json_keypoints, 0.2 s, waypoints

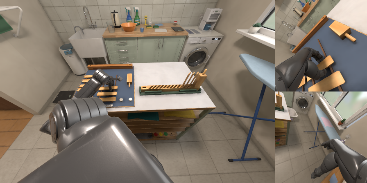R 315 -439 1193, 0 0 -100, 100 0 0, 96, tips 15 -12 123, 21 106 124, 4 106 125, -13 107 122, -28 104 102. L 233 585 885, -7 7 -100, -64 -77 -1, 27, tips 15 -25 124, 24 -67 125, 6 -67 126, -10 -40 61, -21 -40 55. Base. Head 48 48. Camera 51 58 1412, 43 50 -75, 74 -67 -1
{"right": {"points": [315.3, -438.9, 1313.5, 257.4, -438.8, 1193.4, 373.4, -438.7, 1193.5], "thumb": [15.0, -12.0, 123.1], "index": [21.1, 105.6, 124.2], "middle": [4.0, 106.3, 125.3], "ring": [-12.5, 106.7, 121.6], "little": [-28.1, 104.4, 102.2]}, "left": {"points": [240.8, 576.2, 1003.9, 218.0, 566.9, 884.2, 247.9, 602.6, 884.8], "thumb": [14.8, -25.2, 124.2], "index": [24.1, -66.9, 125.2], "middle": [6.1, -66.5, 125.6], "ring": [-9.5, -39.9, 61.0], "little": [-21.1, -39.7, 55.3]}, "base": [0.0, 0.0, 0.000], "head": [0.836, 0.837]}

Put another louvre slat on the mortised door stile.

{"right": {"points": [315.7, -439.0, 1313.4, 257.6, -438.9, 1193.4, 373.6, -438.8, 1193.3], "thumb": [14.9, -12.0, 123.1]}, "left": {"points": [258.0, 569.4, 1030.1, 245.4, 555.6, 910.5, 266.9, 579.1, 909.8], "thumb": [16.8, -48.4, 117.5], "index": [22.7, -56.3, 122.5], "middle": [5.6, -54.8, 121.5], "ring": [-9.5, -39.9, 58.0], "little": [-21.0, -40.6, 54.2]}, "head": [0.835, 0.837]}
